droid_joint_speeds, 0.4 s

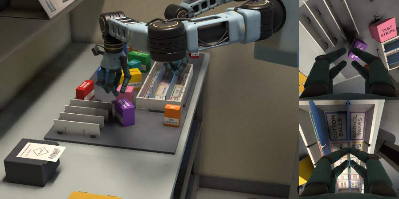R joints 79 19 -97 86 -98 79 47, 469 -34 69, -2 0 -100, -94 -35 2, 0, tips 19 -6 130, 19 7 131, -19 7 130, -19 -6 131. L joints 85 67 -92 98 -93 84 -65, 478 341 136, 0 0 -100, -12 -99 0, 11, tips 19 14 131, 19 -14 131, -19 -14 131, -19 14 131. Torso joints 678. Base. Camera -385 1480 810, 48 -75 -45, -84 -54 0

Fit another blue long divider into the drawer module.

[-0.02, -0.01, -0.01, -0.01, -0.01, -0.02, 0.00, 1.00, 0.000, 0.000, 0.000, 0.000, 0.000, 0.000, 0.000, 0.000, 0.000, 0.000, 0.000, 0.000, 0.00, 0.00, 0.00, 0.00, 0.00, 0.00, 0.00, 0.90, 0.000, 0.000, 0.000, 0.000, 0.000, 0.000, 0.000, 0.000, 0.000, 0.000, 0.000, 0.000, 0.000, 0.000, 0.000, 0.000]
